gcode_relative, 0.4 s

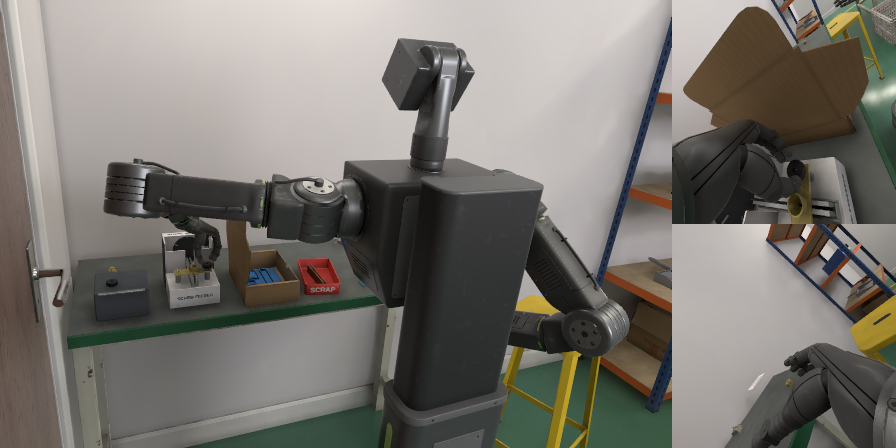R 288 -261 90, 96 28 6, 28 -96 4, 81, tips 13 -10 103, 18 89 104, 3 90 105, -11 90 102, -24 88 86. L 483 328 115, -1 2 -100, -51 86 2, 25, tips 14 -21 104, 20 -58 105, 6 -59 106, -9 -36 47, -18 -35 43. Base. Camera -691 529 653, 85 -40 -34, -40 -91 8

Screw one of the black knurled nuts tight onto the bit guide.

T2 G91 G1 X0.4 Y-0.8 Z-7.8 A-0.2 B-0.2 C35.0 S27.0
T2 M100 (thumb) -1.0 0.3 1.0
T2 M100 (middle) -1.0 0.2 0.0
T2 M100 (ring) 0.1 1.1 4.1
T2 M100 (little) -0.1 2.0 3.3
